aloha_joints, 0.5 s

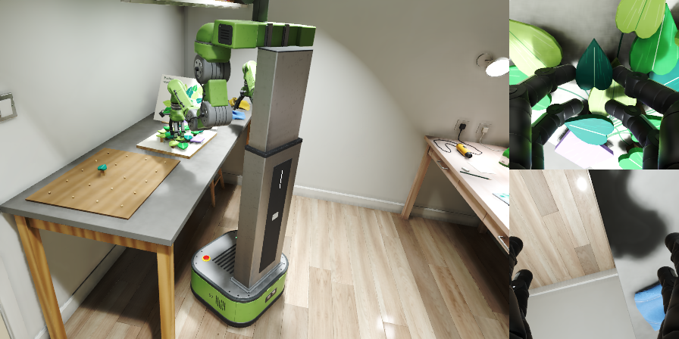R joints 35 -19 82 53 112 157 63, 410 -430 135, 0 1 -100, 97 24 0, 126, tips 18 -74 147, 18 74 147, -18 74 147, -18 -74 147. L joints -19 -18 70 57 127 138 -55, 465 66 62, 1 1 -100, 93 -37 0, 31, tips 18 23 147, 18 -24 147, -18 -19 145, -18 19 145. Torso joints 702. Base. Camera -820 1069 714, 53 -72 -45, -77 -63 10
[-0.337, -0.313, 1.214, 0.990, 2.210, 2.409, -0.963, 0.25, 0.018, 0.023, 0.147, 0.018, -0.024, 0.147, -0.018, -0.019, 0.145, -0.018, 0.019, 0.145, 0.618, -0.325, 1.428, 0.925, 1.959, 2.744, 1.100, 1.00, 0.018, -0.074, 0.147, 0.018, 0.074, 0.147, -0.018, 0.074, 0.147, -0.018, -0.074, 0.147, 0.702, 0.000, 0.000, 0.000]

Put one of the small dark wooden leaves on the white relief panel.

[-0.336, -0.315, 1.223, 0.988, 2.204, 2.417, -0.969, 0.30, 0.018, 0.027, 0.147, 0.018, -0.027, 0.147, -0.018, -0.021, 0.145, -0.018, 0.022, 0.145, 0.618, -0.326, 1.428, 0.925, 1.959, 2.744, 1.099, 1.00, 0.018, -0.074, 0.147, 0.018, 0.074, 0.147, -0.018, 0.074, 0.147, -0.018, -0.074, 0.147, 0.702, 0.000, 0.000, 0.000]
